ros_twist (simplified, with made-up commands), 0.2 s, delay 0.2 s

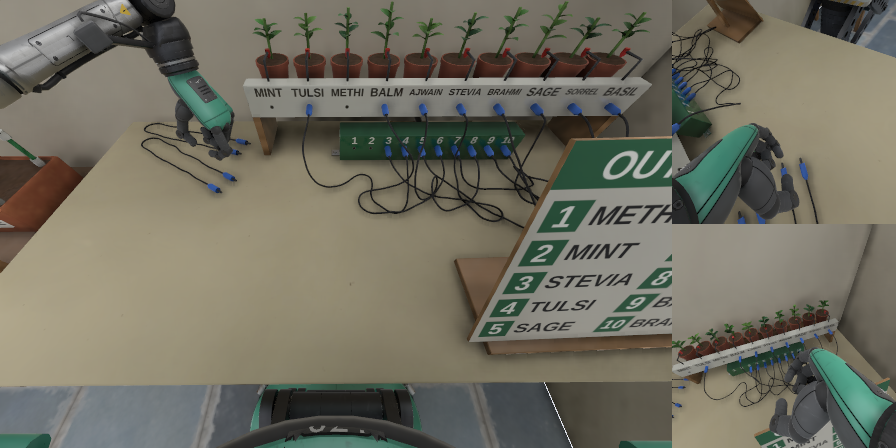R 366 -287 426, 21 61 -76, 83 -52 -20, 14, tips 17 26 106, 17 68 108, 6 43 74, -10 41 66, -22 39 60. L 558 269 110, -4 44 -90, 32 86 40, 14, tips 18 -26 106, 17 -67 108, 6 -44 74, -10 -40 66, -21 -39 59. Base. Head 0 43. Camera 171 0 409, 57 0 -82, 0 -100 0

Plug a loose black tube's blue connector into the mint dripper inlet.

right_twist: {linear: {x: 0.000, y: 0.000, z: 0.000}, angular: {x: 0.00, y: 0.00, z: 0.00}}
right_gripper: {position: 0.014}
right_thumb: {thumb_x: 0.000, thumb_y: 0.000, thumb_z: 0.000}
right_index: {index_x: 0.000, index_y: 0.000, index_z: 0.000}
right_middle: {middle_x: 0.000, middle_y: 0.000, middle_z: 0.000}
right_ring: {ring_x: 0.000, ring_y: 0.000, ring_z: 0.000}
right_little: {little_x: 0.000, little_y: 0.000, little_z: 0.000}
left_twist: {linear: {x: 0.018, y: 0.021, z: -0.015}, angular: {x: -0.20, y: 0.07, z: 0.67}}
left_gripper: {position: 0.014}
left_thumb: {thumb_x: 0.000, thumb_y: 0.000, thumb_z: 0.000}
left_index: {index_x: 0.000, index_y: 0.000, index_z: 0.000}
left_middle: {middle_x: 0.000, middle_y: 0.000, middle_z: 0.000}
left_ring: {ring_x: 0.000, ring_y: 0.000, ring_z: 0.000}
left_little: {little_x: 0.000, little_y: 0.000, little_z: 0.000}
cmd_vel: {linear: {x: 0.000, y: 0.000}, angular: {z: 0.00}}
head: {pan: 0.00, tilt: 0.00}
